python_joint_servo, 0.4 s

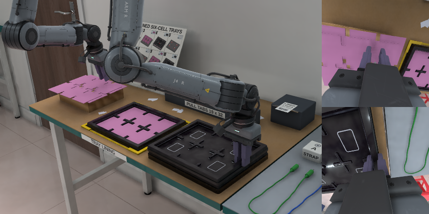R joints -23 0 51 92 -55 -68 7, 158 -488 51, 0 -1 -100, -3 -100 1, 15. L joints -32 -8 17 114 -18 -69 -1, 268 299 102, 21 0 -98, 0 -100 0, 24. Torso joints 652. Base. Camera -727 -1087 732, 62 66 -42, 70 -71 -7
right.servo_j([-0.401, 0.008, 0.884, 1.610, -0.964, -1.189, 0.117])
right.gripper.move(0.015)
left.servo_j([-0.554, -0.141, 0.296, 1.985, -0.309, -1.203, -0.021])
left.gripper.move(0.024)
torso.move(0.652)
base.move(0.000, 0.000, 0.000)

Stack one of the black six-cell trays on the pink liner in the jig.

right.servo_j([-0.431, -0.079, 0.862, 1.735, -0.991, -1.242, 0.164])
right.gripper.move(0.000)
left.servo_j([-0.554, -0.141, 0.298, 1.985, -0.310, -1.203, -0.021])
